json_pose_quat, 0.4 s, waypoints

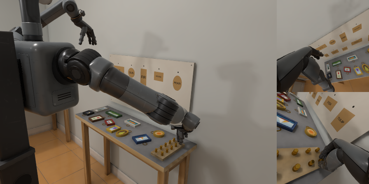R 594 -432 42, 10 4 -99, 88 46 11, 7, tips 16 34 124, 24 57 125, 6 57 125, -13 40 66. L 503 169 584, 0 0 -100, -100 0 0, 96, tips 17 13 122, 29 -106 123, 6 -107 125, -18 -107 121. Base. Camera -380 -667 596, 85 46 -26, 48 -88 2
{"right": {"position": [0.594, -0.432, 0.042], "rotation": [0.033, 0.519, 0.853, 0.044], "gripper": 0.007, "thumb": [0.016, 0.034, 0.124], "index": [0.024, 0.057, 0.125], "middle": [0.006, 0.057, 0.125], "ring": [-0.013, 0.040, 0.066]}, "left": {"position": [0.503, 0.169, 0.584], "rotation": [0.000, 0.707, -0.707, 0.000], "gripper": 0.096, "thumb": [0.017, 0.013, 0.122], "index": [0.029, -0.106, 0.123], "middle": [0.006, -0.107, 0.125], "ring": [-0.018, -0.107, 0.121]}, "base": [0.000, 0.000, 0.000]}

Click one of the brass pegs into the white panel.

{"right": {"position": [0.594, -0.432, 0.041], "gripper": 0.000, "thumb": [0.023, 0.074, 0.102], "index": [0.023, 0.037, 0.115], "middle": [0.006, 0.038, 0.113], "ring": [-0.013, 0.040, 0.064]}}
